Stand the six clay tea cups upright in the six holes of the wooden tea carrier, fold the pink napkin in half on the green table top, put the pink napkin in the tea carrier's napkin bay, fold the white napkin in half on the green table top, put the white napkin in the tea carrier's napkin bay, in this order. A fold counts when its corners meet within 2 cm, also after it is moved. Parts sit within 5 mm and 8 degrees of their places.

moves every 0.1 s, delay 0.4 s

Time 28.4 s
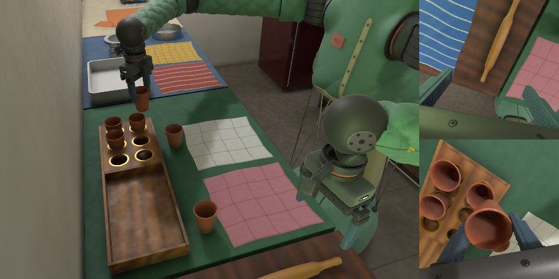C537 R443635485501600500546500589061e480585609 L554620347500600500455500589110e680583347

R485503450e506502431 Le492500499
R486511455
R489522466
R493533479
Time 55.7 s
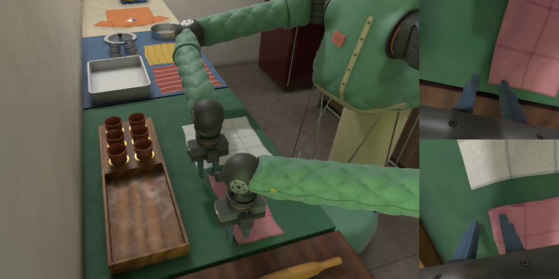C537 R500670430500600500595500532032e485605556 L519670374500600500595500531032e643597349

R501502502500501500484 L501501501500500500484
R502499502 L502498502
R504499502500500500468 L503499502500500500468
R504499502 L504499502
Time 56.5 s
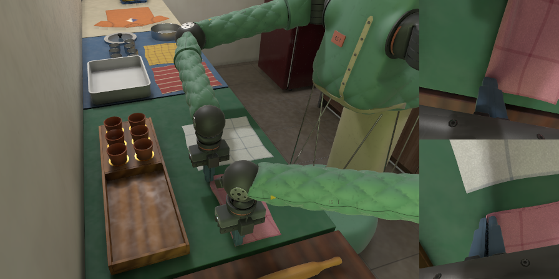C537 R501675431500600500595500531002e485608556 L520675374500600500595500531000e643600349

L501498501
hold
hold
L501495501500499500512
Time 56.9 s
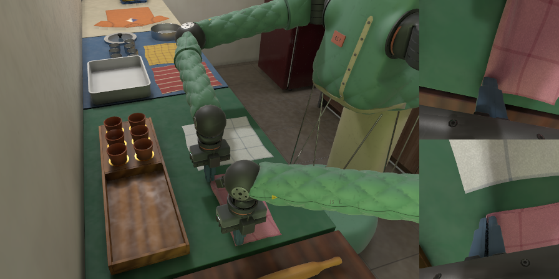C537 R502675431500600500595500533002e485608556 L520675374500600500595500532000e643600349

L501490501500499500534
L501488501
L501488502
hold
hold
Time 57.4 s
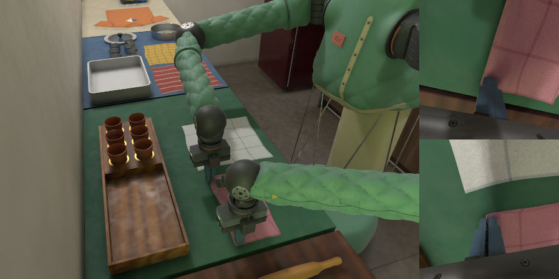C537 R502675431500600500595500533002e485608556 L521675374500600500594500533008e643600349

hold
hold
L501499501
L501504501499501500500
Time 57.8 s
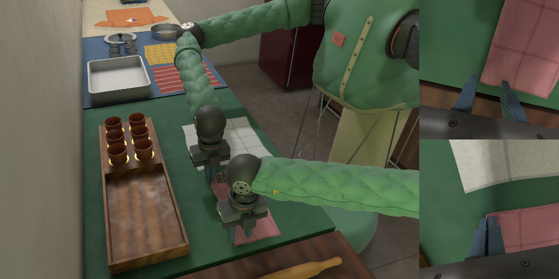C537 R502675431500600500595500533002e485608556 L521671374500600500594500533034e644598349

L500510501
L500511501500501500500
L500508501
L501504501
L501503501500500500491
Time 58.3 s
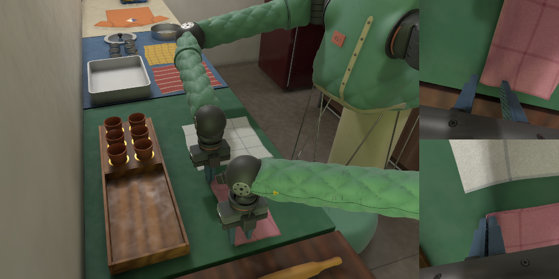C537 R502675431500600500595500533002e485608556 L521673374500600500595500533034e644599349

L501502501500499500500
L502502501500498500486
L503501502
L504501502499501500491
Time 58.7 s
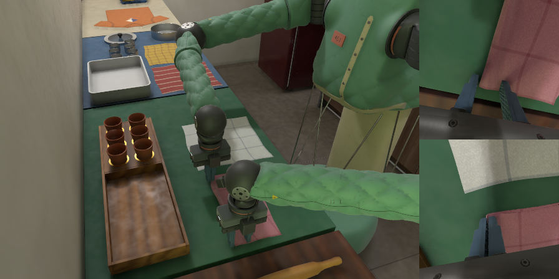C537 R502675431500600500595500533002e485608556 L521675374500600500595500532033e643600349

L505501502499501500500
L506501502500499500495
L506501503500499500500
L506501502500501500500
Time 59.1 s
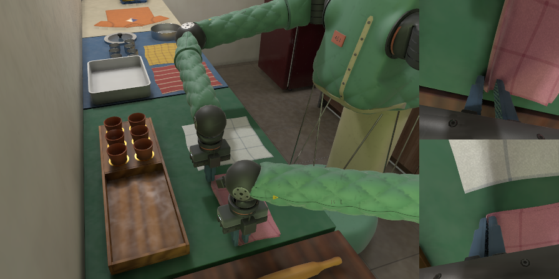C537 R502675431500600500595500533002e485608556 L521675375500600500594500533009e644600349

L506501502500500500500
hold
L504501501500499499500
hold
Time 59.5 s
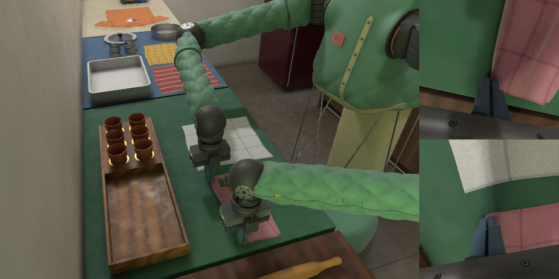C537 R502675431500600500595500533002e485608556 L523675375499600500594501533002e645600349

hold
hold
R499491502500499500500 L501493501
R497481502 L499482502
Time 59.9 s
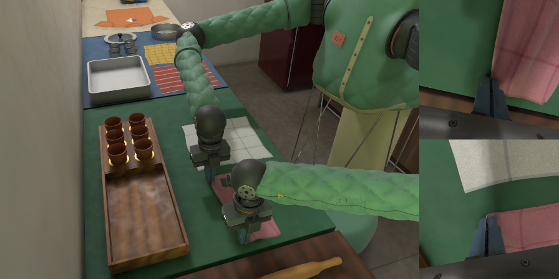C537 R502675431500600500595500533002e485608556 L524675375499600500594500534002e646600349

R496466502500499500500 L496465503499499500500
R494454502500498500500 L492453503499498500500
R489447503 L488448504e483483502
R485448504500498500500 L483449504500499499500
R478451505500500499500 L476453504500500499500
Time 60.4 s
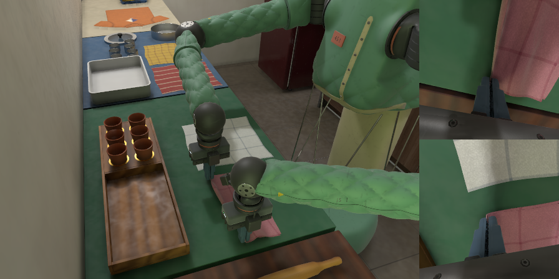C537 R501672431500600500594500533002e485606556 L523673375500600500594500534002e646600349

R471455507500502500500 L469458505500502499500
R467463508500503500500 L464463506500503500500
R468469508500504500500e499484501 L462469507500504500500e457489513
R477480507500503500500 L469478505499503500500
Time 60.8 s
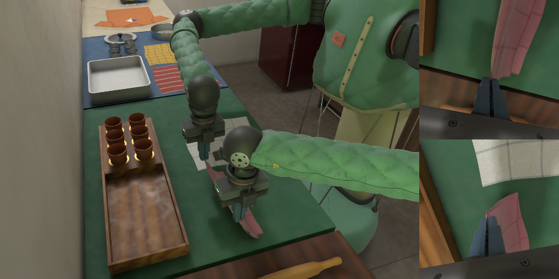C537 R497651432500600500593500536002e483595558 L518652376500600500593500536002e642592349

R487489504 L479487503499502501500
R491501500500501501500 L485498500
R487509497 L486509497
R477519494 L478520494500500500500
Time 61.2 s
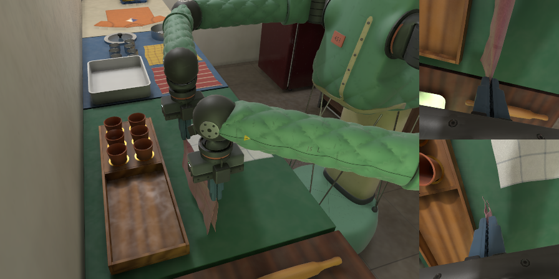C537 R483636434501600500595499532002e482586561 L503637378501600500595499532002e627587353

R469527492 L469527492
R465531491 L464529491
R465529491 L465529491e461515520
R466528490 L466528491e460514522
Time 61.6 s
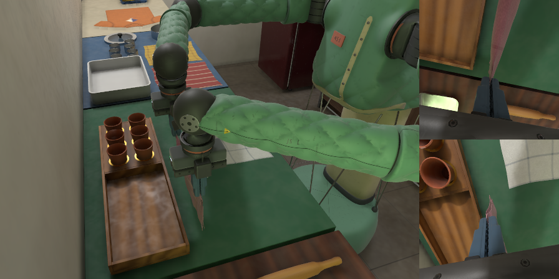C537 R477635434500600500595500530002e482585561 L495636378500600500595500530002e620586355

R466528490 L467528490e461516524
R466529491 L466529490e459517527
R466530491 L465530490
R466529490 L465529491
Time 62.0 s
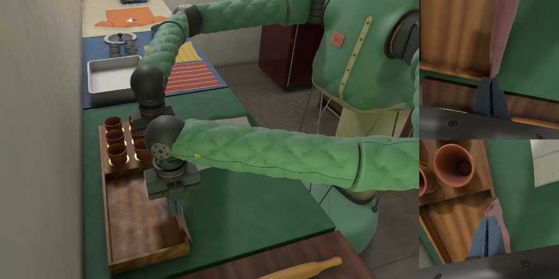C537 R462648430501600501595499530002e483591555 L480648373501600500595499530002e607591361

R466527491 L467527491
R475521493 L475521493
R483513496499500501528 L484513495499500501528
R493504499 L494505498
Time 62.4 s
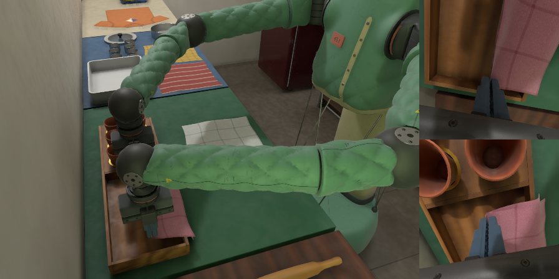C537 R448661425501600500595499530002e487598546 L466662368501600500595499530002e592596370

L500500501
R502498501500500500500
hold
R501499501
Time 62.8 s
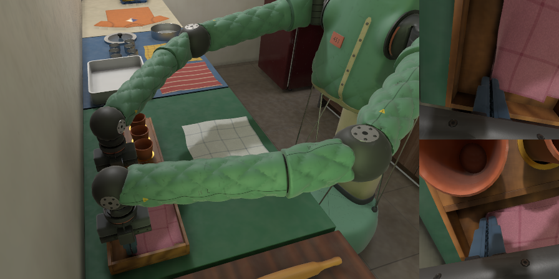C537 R436671421501600500595499530002e491602536 L454672365501600500595499530002e580602380

hold
hold
hold
hold
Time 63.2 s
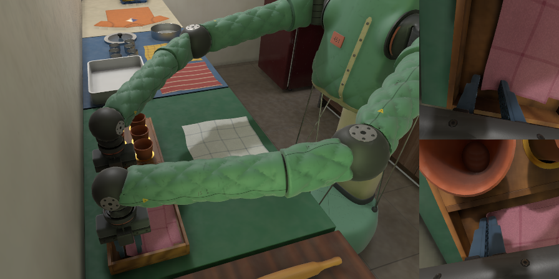C537 R436672421500600500595500530002e491602536 L454672365500600500595500530030e580602380

R501489501 L501490501
R501479502 L501480502
R503463504 L504467505e491489506
R506452508500500500508 L509459511500500500508e498484500
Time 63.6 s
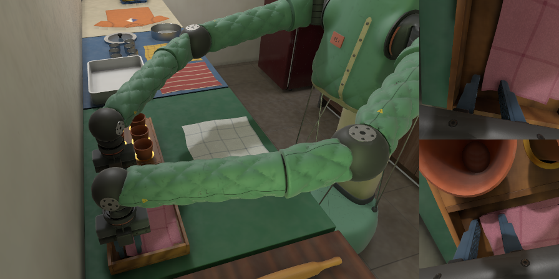C537 R436672421500600500595500530030e491602536 L454672365500600500595500530030e580602380

R515451518 L518464523
R523464529 L528481535
R529478538 L532491541
R534492543500501500500 L533496543500501500500e517505488
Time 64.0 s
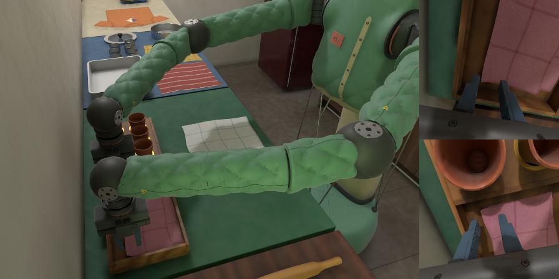C537 R436661422500600500595500530030e490598538 L455663366501600500595500530030e581599379

R536501545 L533499543e515504490
R536504545 L533499543501501499500e514505492
R536505544 L534500542e510506494
R536505544500501498500 L533499542
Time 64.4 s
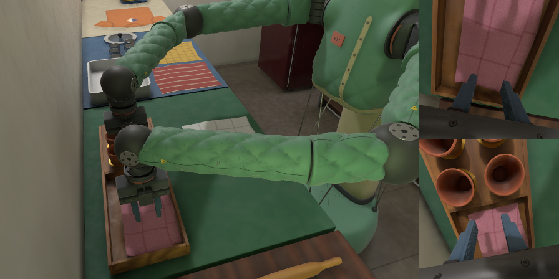C537 R447648435500600500595501530038e484591554 L466656380500600499595500530038e592594370

R537505545 L534499542501501500500
R537505546501501499500 L534499544
R537505545 L534499543e505506498
R537505545 L534499544e503504499
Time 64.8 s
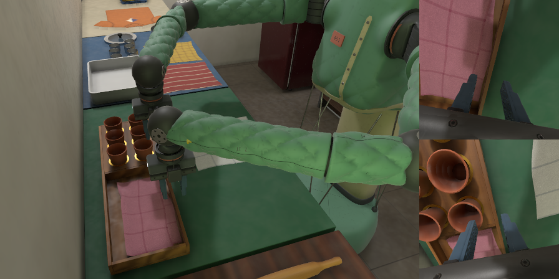C537 R462650453499600499596501529038e479592577 L481656398500600499596500529038e602594364

R536505545500501499500 L533500542500501499500e502503499
R536506545 L534501543
R536506545 L534501543
R535508543 L533503542501501500500
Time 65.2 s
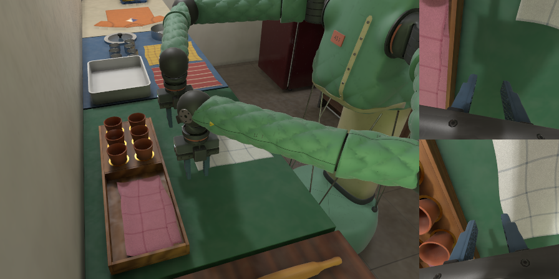C537 R477651473500600500596501528038e479594597 L495655416500600499596501528038e608595361

R533515540e508507533 L531511539
R530522536501501499500 L528517534e496511503
R525527530 L523523529
R521530525 L519526524
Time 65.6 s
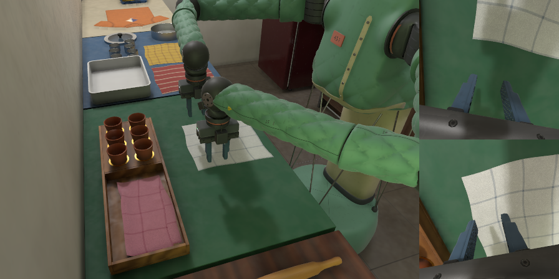C537 R492654492500600499596501527038e481596616 L509656435500600499596500527038e610596360

R516526518500500500500 L514524517
R510517511 L510515511
R506509505 L505507505
hold
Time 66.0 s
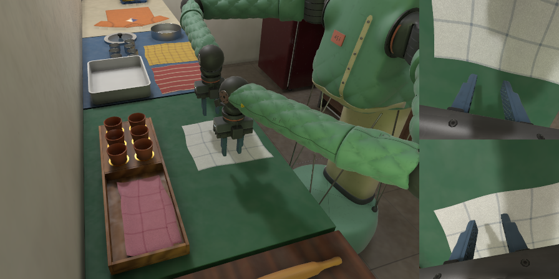C537 R504664506500600500596500526038e485599629 L520665449500600500596500526038e610600360

hold
hold
hold
hold
